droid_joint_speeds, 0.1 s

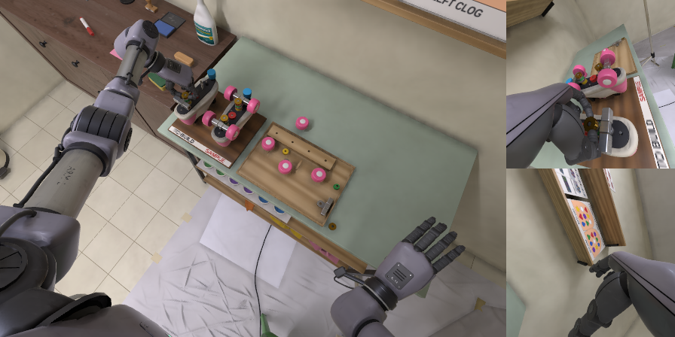R joints -26 0 136 123 21 -151, 444 -255 299, 75 -49 -44, 58 16 80, 96, tips 15 -12 123, 26 105 124, 5 106 125, -16 106 122, -40 102 103. L joints 43 36 40 63 -88 -88, 538 517 157, 0 -1 -100, -49 87 -1, 11, tips 15 -27 109, 22 -61 110, 5 -45 63, -12 -43 57, -28 -40 52. Torso joints 602. Base. Head 33 69. Camera 207 30 869, 30 20 -93, 54 -84 0

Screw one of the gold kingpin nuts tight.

[-0.01, -0.01, 0.01, 0.00, -0.01, 0.00, 0.00, 0.000, 0.000, 0.000, 0.000, 0.000, 0.000, 0.000, 0.000, 0.000, 0.000, 0.000, 0.000, 0.000, 0.000, 0.000, -0.63, 0.14, 0.95, 0.25, 0.35, 1.02, 0.89, 0.000, 0.000, 0.000, 0.001, -0.016, 0.005, 0.000, 0.000, 0.000, -0.002, -0.005, -0.009, 0.000, 0.000, 0.000, -0.001, 0.000, 0.000, 0.00, 0.00, 0.00]
